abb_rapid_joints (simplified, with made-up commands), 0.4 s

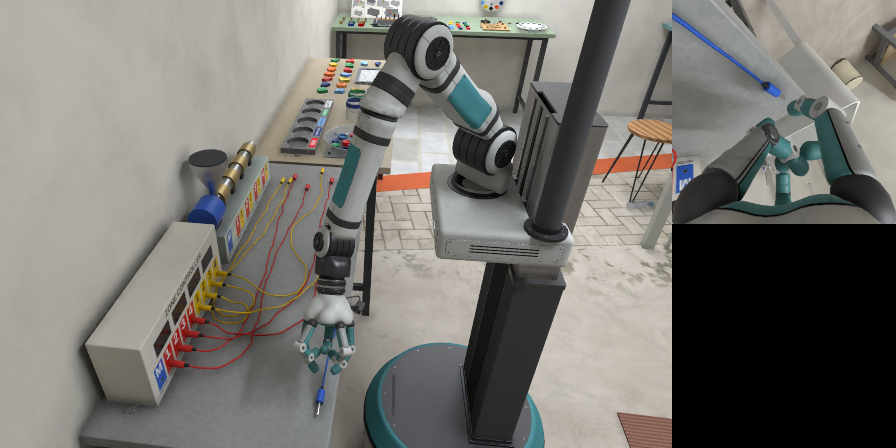R joints -42 37 121 -79 -27 36, 384 439 77, 1 60 -80, 1 80 60, 38, tips 0 28 100, 19 -7 147, 16 22 107, -17 21 107, -19 -6 147. Torso joints 736. Base. Camera 290 1096 872, 9 -82 -56, -99 -11 0
MoveAbsJ [-41.7,37.3,121.3,-78.6,-26.8,36.3], v10, fine, tool0;
g_MoveTo 38.2;
Set_thumb [0.0,28.0,99.5];
Set_index [19.2,-6.6,146.5];
Set_middle [15.7,21.5,107.3];
Set_ring [-16.7,20.8,107.4];
Set_little [-19.1,-6.5,146.9];
Set_torso [736.2];
Set_base [0.0,0.0,0.0];

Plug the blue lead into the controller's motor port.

MoveAbsJ [-41.4,39.1,120.4,-75.2,-29.0,32.8], v40, fine, tool0;
g_MoveTo 38.5;
Set_thumb [0.0,27.8,100.2];
Set_index [19.4,-6.6,146.5];
Set_middle [16.0,21.4,107.8];
Set_ring [-16.3,21.5,107.9];
Set_little [-19.0,-6.3,147.0];
Set_base [-0.1,0.0,0.0];
